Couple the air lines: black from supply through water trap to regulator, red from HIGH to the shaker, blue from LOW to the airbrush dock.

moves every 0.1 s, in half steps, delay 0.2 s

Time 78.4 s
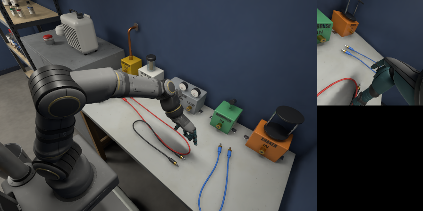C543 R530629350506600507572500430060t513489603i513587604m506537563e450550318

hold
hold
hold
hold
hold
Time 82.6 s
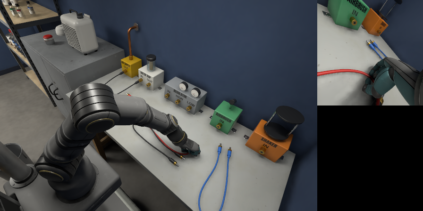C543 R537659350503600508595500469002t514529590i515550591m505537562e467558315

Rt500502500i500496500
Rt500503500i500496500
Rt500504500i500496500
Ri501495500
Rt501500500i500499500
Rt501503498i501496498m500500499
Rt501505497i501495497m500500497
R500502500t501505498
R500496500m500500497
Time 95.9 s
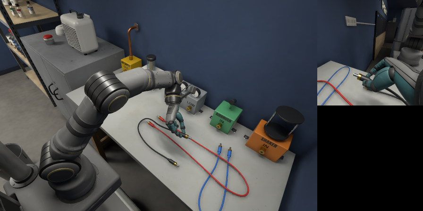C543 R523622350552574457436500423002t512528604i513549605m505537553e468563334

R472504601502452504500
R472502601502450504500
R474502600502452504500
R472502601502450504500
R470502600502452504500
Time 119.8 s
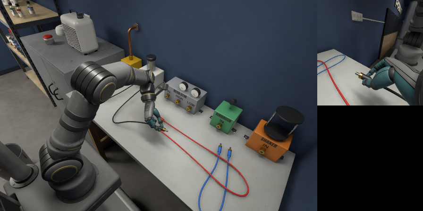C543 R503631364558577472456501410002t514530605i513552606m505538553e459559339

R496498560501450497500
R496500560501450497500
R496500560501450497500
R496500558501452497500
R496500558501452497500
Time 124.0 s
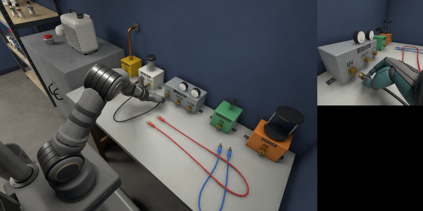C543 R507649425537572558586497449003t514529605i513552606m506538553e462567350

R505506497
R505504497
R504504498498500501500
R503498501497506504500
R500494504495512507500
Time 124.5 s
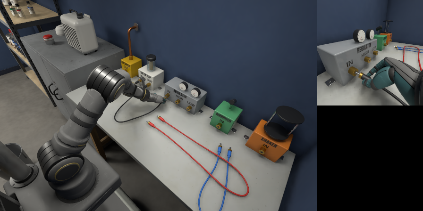C543 R508650425537572558586497449003t514529605i513552606m506538553e463568350

R498490505493516508500
R496490506492516511500
R497490508492516511500
R497490508492516511500
R498492505
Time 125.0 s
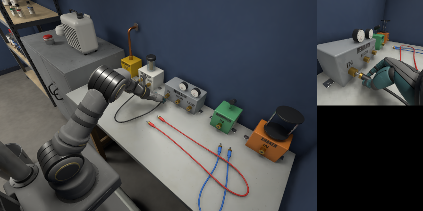C543 R508649426538576553582498443003t513529605i513552606m506538553e463569351

Rt502513495
R501498502t502512496i502490497
hold
Ri502489497
Rt501514496i502487496
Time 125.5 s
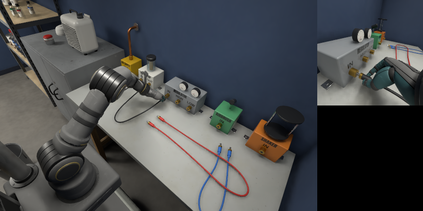C543 R507648426538579547578500437003t514530605i513552606m506538553e463571353

R504500503t502519492i503481492
R506500504t503523490i504477490
R510500506t503526488i505474488
R511500508t504528486i506472486
R510500511
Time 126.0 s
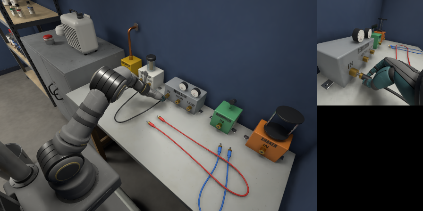C543 R507648427538580547578500437002t514530605i513552606m506538553e463571353

hold
hold
R504500504500500500500
hold
hold
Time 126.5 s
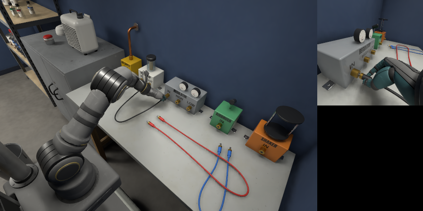C543 R508648428538580547578500437001t513531604i513552606m506538553e464572354

R504500503t503521491i504478491
R502500499502500499500t501507498i501492498
R495498489504504496500t500499500i500501500
R487498479508508494500t500499500i500501500
R487500479508508494500t500499500i500502500
Rt500498500i500502500
Rt500493499i500505499m500500501
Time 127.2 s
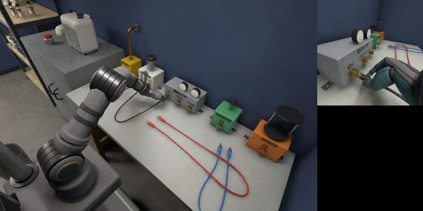C543 R507648426541578548576500435005t513528605i513554606m506538553e463571353

Rt500491499m500499505
Rt499493500i500503500m500499504
Rt499497500m500500505
Rm500500505
Ri500499500m500499504
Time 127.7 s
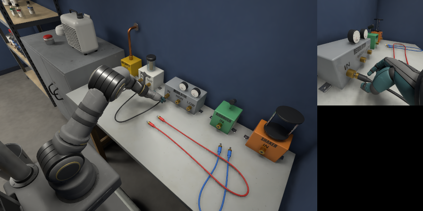C543 R506648425543576549575500434015t513520604i513559605m506537557e462570353

R499500498m500499503
hold
Rm500500501
hold
hold
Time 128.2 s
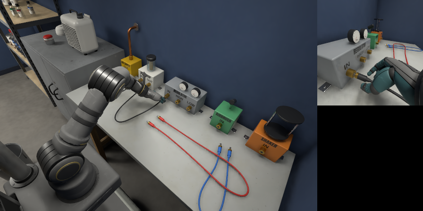C543 R506648425543576549575500434014t513520604i513558606m506536562e462570353

Rt500498500i505502500m499496506
Rm499501510
Rm499507514
Rm499509515
Rm499511514
Rm499512512
Rm500511511
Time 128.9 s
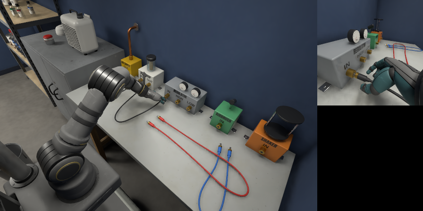C543 R506648425543576549575500434019t512519604i518560606m505540576e462570353

Rm500508509
Rm500505508
Rm500505507
Rm500505507
Rm500506506
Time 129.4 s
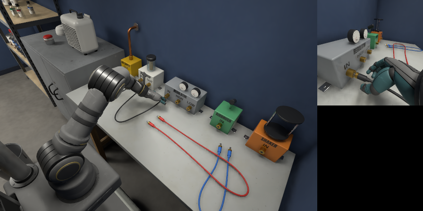C543 R506648425543576549575500434026t512518604i518560606m504554593e462570353

Rm500506506
Rm500506505
Rm500502502
R502500499498500501500m500502502
R504502498
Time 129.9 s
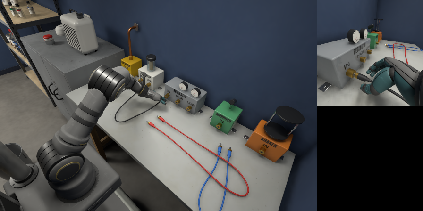C543 R506648425543576549575500434030t512518604i518560606m504563604e462570353

hold
hold
hold
hold
Rt501508501i501495501m500495501
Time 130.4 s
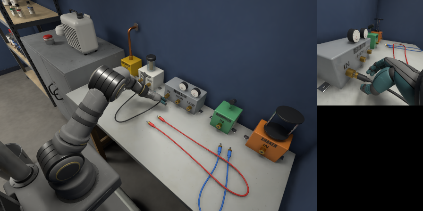C543 R506648425542577548575500434032t512518604i518560606m504565606e463570353

Rt501509500i501492499m499492499
Rt500510500i500491498m499492498
Rt501512498i499490497m500491497
Rt501512498i499492498m500492498
Rt502514497i500493499m501493499
Rt502515496i500493498m500493499
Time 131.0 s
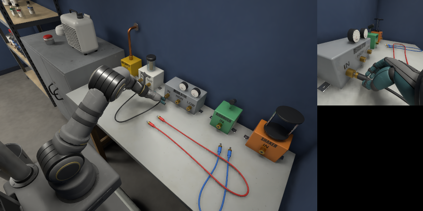C543 R506648425542577548575500434012t513528605i518551604m503555604e463570353

Rt501515496m500493498
Rt501515495m500493497
Rt501516495m501492496
Rm501493497
hold
hold
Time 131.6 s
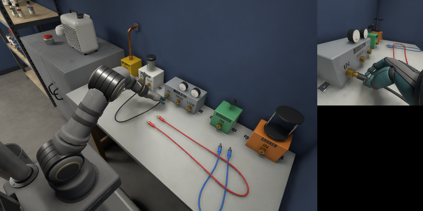C543 R506648425542577548575500434007t512530605i519551605m503549603e463570353

R504496504
R506494508
R508492512
R512494514
R513496516
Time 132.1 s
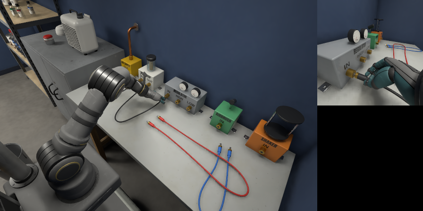C543 R506648425542577548575500434005t510532605i519550605m504549603e463570353

R515498517
R516500519
R519500520
R518502518
R516500519
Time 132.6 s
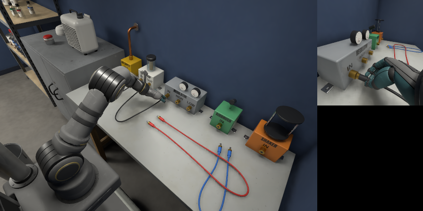C543 R507647427542577548575500434005t506532604i519550604m503549603e463571354

hold
R514502515t508512497m501495498
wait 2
R509502509
R506500504
R502500499
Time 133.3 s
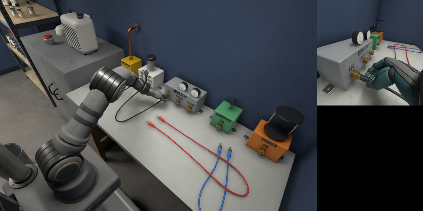C543 R508647428542577547575500434005t503532604i519549604m503550604e463573355

R498500496
R498500496
hold
hold
Rm500495498
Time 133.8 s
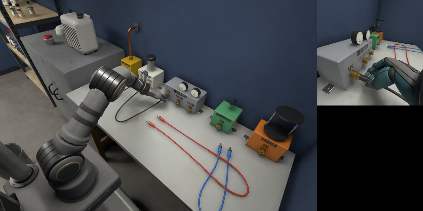C543 R508647427542577548575500434005t505532604i519549604m504550604e463571354

hold
Rt506513496
Rt502492501i500505500m500505499
Rt503493500i499505500m501505499
Rt504494500i498505500
Rt503493500i499505500m501505500
Rt500491500i500505500m500507501
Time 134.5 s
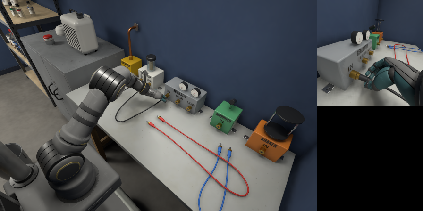C543 R507647427542577548575500434014t507527605i518553604m504554603e463571354

Ri500507501m499506502
Ri500505501
Rm499501501
hold
hold
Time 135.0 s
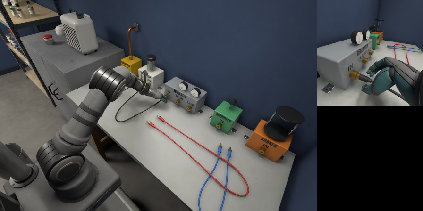C543 R507647427542577548575500434030t508518604i518561605m504562605e463571354

hold
R497470495
R491440487
R483414471504494498500
R478408457506488495500
R485430452510476493500
R495456455511466490500
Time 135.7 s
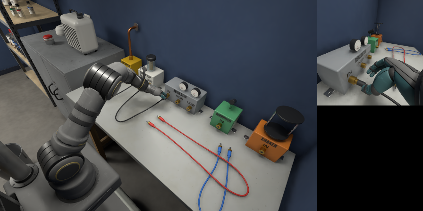C543 R506638425542576549576500435031t508518604i518561605m504561605e461567350

R506480459510456493500
R510492462506452495500
R512498461504450498500
R512500462502450499500
R512500462500450500500
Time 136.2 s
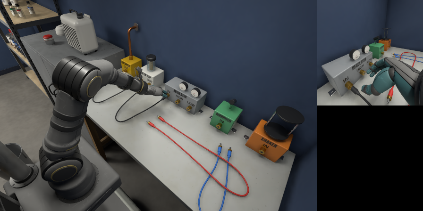C543 R505630417531570564590499457031t508518604i518561605m504561605e452554335

R512500462498450501500
R512500462498448501500
R513500464498448501500
R512504462496450502500
R511508463496450502500e546510432
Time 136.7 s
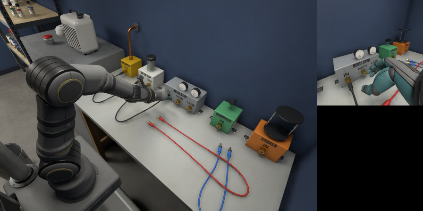C543 R507630410507570571600499491031t508518604i518561605m504561605e446549326

R511506463496450502500e575524404
R515500463498450501500
R518490464502450499500
R518488464502450499500
R518490464504450498500
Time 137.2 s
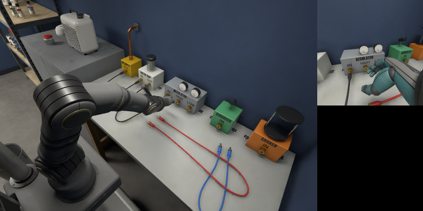C543 R508631402481572567597501526031t508518604i518561605m504561605e455552312

R518496464502448499500
R517518462498450496500
R516546461494452496500
R513582460489458492500
R511606463486464489500
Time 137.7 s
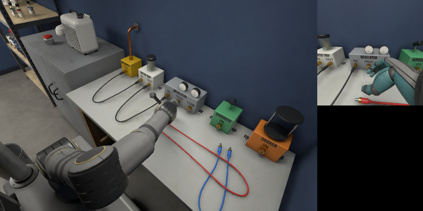C543 R510631395460572557582500558031t508518604i518561605m504561605e474573286

R507590474488476490500
R503554487493486495500
hold
hold
R500500500
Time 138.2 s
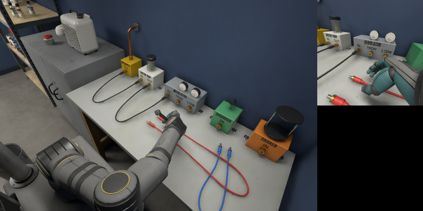C543 R512647388454578543569500573031t508518604i518561605m504561605e481589282

hold
R497506508t504503500i495498500m501478480
R492516524504498503500m502475457
R487526536
R485532537504496504500t502504500
R486530530t502515496i501488497m499500494
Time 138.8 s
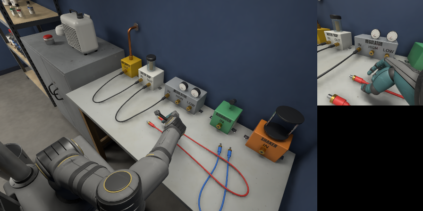C543 R511649390453577543568500573016t511520604i513560605m506537576e482590282

R488528517t501503500i500498500
R492524511t500497501i500501501
R493522508
R494518505
R497512504
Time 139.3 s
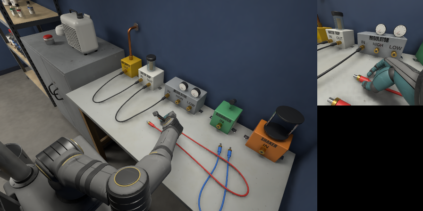C543 R509654395452576544567500574009t513524604i513557605m505536563e486593286

Rt500498500
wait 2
Rt498498500
hold
R498506501501498502500t498498499i499501499
R498508501503494505500
Rt497497500
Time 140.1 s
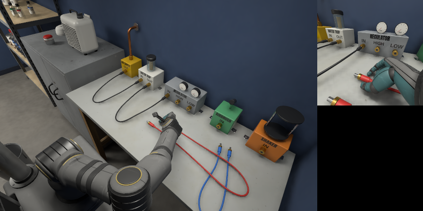C543 R508656395452576544567500574013t514521605i513557606m505536563e486594287

R498508501t498499500
Rt500512497i502488497m500500498
Rt502526491i504475491m500500497
Rt504537482i506465482
Rt501528487i502475487m500500497
